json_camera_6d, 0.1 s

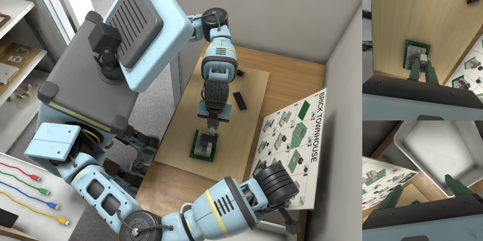R 209 249 745, 3 54 84, -71 61 -36, 110. L 119 18 1003, 4 53 85, 97 19 -16, 15. Base. Camera 986, -4 -53 -85
{"right": {"position": [0.209, 0.249, 0.745], "rotation": [0.707, 0.584, -0.399, -0.706, 0.610, -0.359], "gripper": 0.110}, "left": {"position": [0.119, 0.018, 1.003], "rotation": [0.245, -0.829, 0.502, 0.969, 0.187, -0.164], "gripper": 0.015}, "base": [0.000, 0.000, 0.000]}

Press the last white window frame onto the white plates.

{"right": {"position": [0.209, 0.249, 0.745], "rotation": [0.707, 0.584, -0.399, -0.706, 0.610, -0.359], "gripper": 0.110}, "left": {"position": [0.121, 0.023, 1.007], "rotation": [0.254, -0.828, 0.501, 0.966, 0.194, -0.168], "gripper": 0.000}, "base": [0.000, 0.000, 0.000]}
